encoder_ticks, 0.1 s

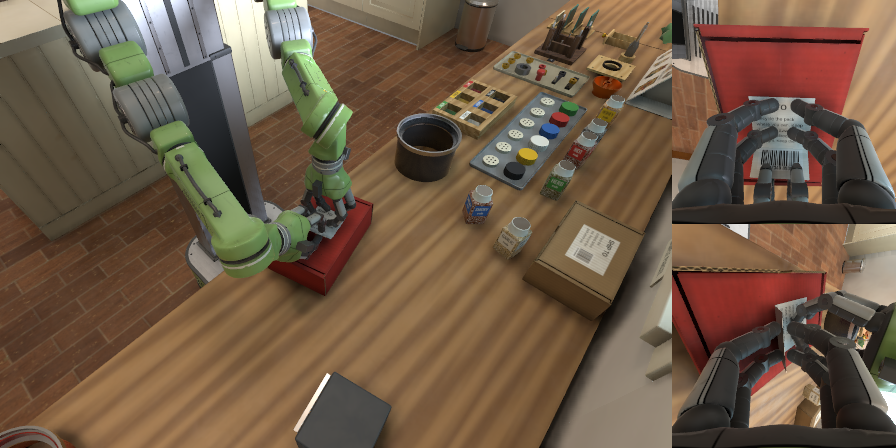R joints 9 5 50 27 89 -128 -67, 490 -90 101, -21 71 -67, -16 65 74, 6, tips 18 -10 147, 18 11 146, -18 11 146, -18 -9 146. L joints -29 -5 61 37 38 -114 -98, 474 -23 84, 0 0 -100, 97 26 0, 12, tips 19 14 143, 18 -13 144, -18 -14 143, -18 12 143. Torso joints 773. Base. Camera 876 -412 727, -44 46 -77, 72 70 0
2147,2100,2616,2352,3060,595,1289,6,18,-10,147,18,11,146,-18,11,146,-18,-9,146,1716,1990,2740,2471,2476,755,931,12,19,14,143,18,-13,144,-18,-14,143,-18,12,143,773,0,0,2048

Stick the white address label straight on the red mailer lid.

2148,2103,2616,2350,3061,592,1291,29,18,-25,146,18,22,147,-18,21,146,-18,-26,147,1719,1992,2727,2466,2477,764,925,23,19,20,146,18,-19,146,-18,-19,145,-18,20,146,772,0,0,2048
